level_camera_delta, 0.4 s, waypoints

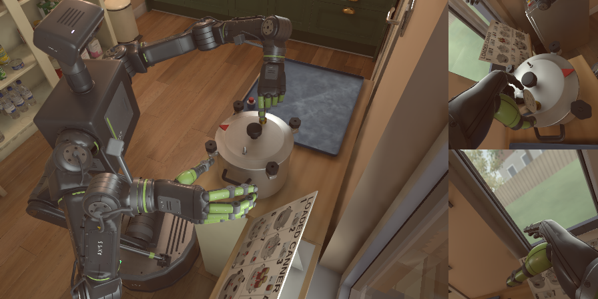R -13 487 345, 76 25 61, 65 -20 -73, 96, tips 15 -12 123, 21 106 124, 4 106 125, -13 107 122, -28 104 102. L 91 661 716, 0 100 0, 17 0 99, 43, tips 15 -7 125, 16 -87 126, 7 -44 65, -10 -42 58, -22 -41 52. Base. Camera 898, -3 77 64, 100 4 0

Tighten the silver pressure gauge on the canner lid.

R500500501i500500500m500500500r500500500 L500499501500412500502t500501500i500498500m500500509r500501506l501501505 B500500500
